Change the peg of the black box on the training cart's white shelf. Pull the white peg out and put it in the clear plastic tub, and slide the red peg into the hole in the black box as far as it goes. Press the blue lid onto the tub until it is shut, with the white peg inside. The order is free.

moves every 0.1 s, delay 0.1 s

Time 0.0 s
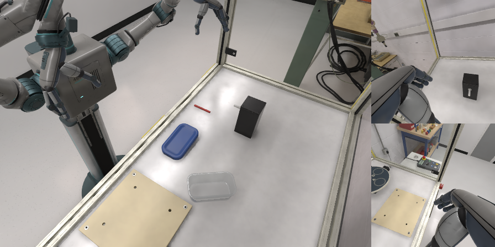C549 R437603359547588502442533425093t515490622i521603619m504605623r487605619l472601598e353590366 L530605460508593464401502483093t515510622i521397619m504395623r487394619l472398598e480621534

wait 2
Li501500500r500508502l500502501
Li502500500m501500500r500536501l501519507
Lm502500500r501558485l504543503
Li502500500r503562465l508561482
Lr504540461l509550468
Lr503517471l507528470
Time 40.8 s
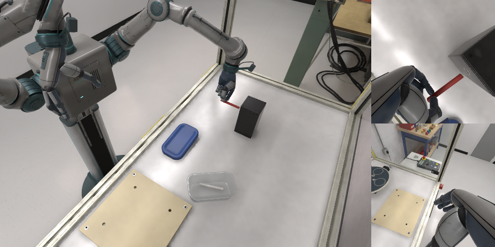C549 R437603359547588502442533425093t515490622i521603619m504605623r487605619l472601598e353590366 L545670429458557430468418452000t518463604i519443604m507467573r492471566l483469558e481599488

hold
hold
L501500499
L502500499
L503500498
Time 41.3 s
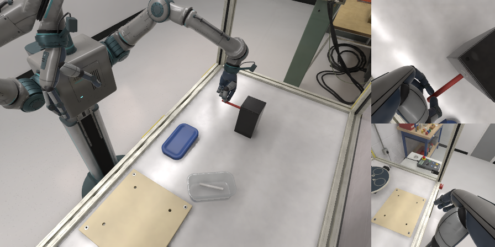C549 R437603359547588502442533425093t515490622i521603619m504605623r487605619l472601598e353590366 L546670429458557430468418453000t518463604i519443604m507467573r492471566l483469558e482600488

L505499497
L506499496
L506500496
L505501496
L505500497
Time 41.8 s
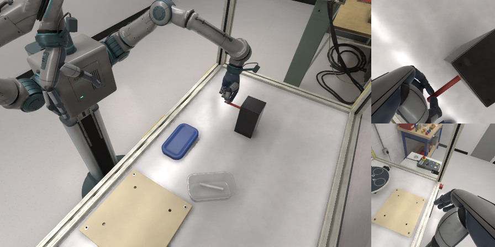C549 R437603359547588502442533425093t515490622i521603619m504605623r487605619l472601598e353590366 L549670427458557430468418452000t518463604i519443604m507467573r492471566l483469558e484602485

hold
hold
hold
L502500498
L505500497
L508501495
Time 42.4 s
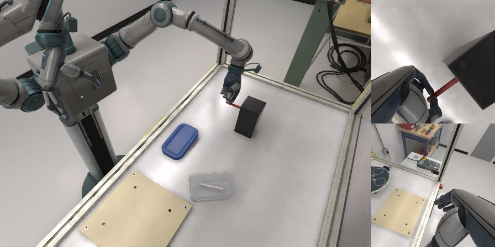C549 R437603359547588502442533425093t515490622i521603619m504605623r487605619l472601598e353590366 L550670426458557430468418453000t518463604i519443604m507467573r492471566l483469558e485604484

L511501493
L512500492
L512500492
L510500494
L507500495
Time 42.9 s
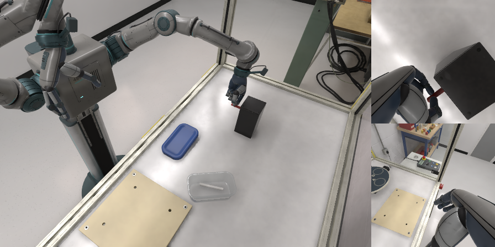C549 R437603359547588502442533425093t515490622i521603619m504605623r487605619l472601598e353590366 L556670422458557430468418452000t518463604i519443604m507467573r492471566l483469558e489612479

L505500496
L503500498
L502500499
hold
hold
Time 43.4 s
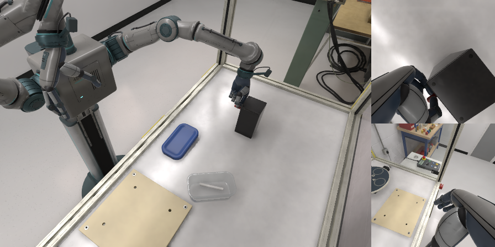C549 R437603359547588502442533425093t515490622i521603619m504605623r487605619l472601598e353590366 L558670421458557430468418453000t518463604i519443604m507467573r492471566l483469558e490614477

hold
Lt500499499i501502499r500500499l500500501
Lt499500500i500499500r500500499l500500499
Lt500502500i500498500r500500499l501500500
Lt500505500i499496500r499500500l501500500
Lt500511499i498489501m500499503r500500503l500500503
Lt500510501r500500505l500500505
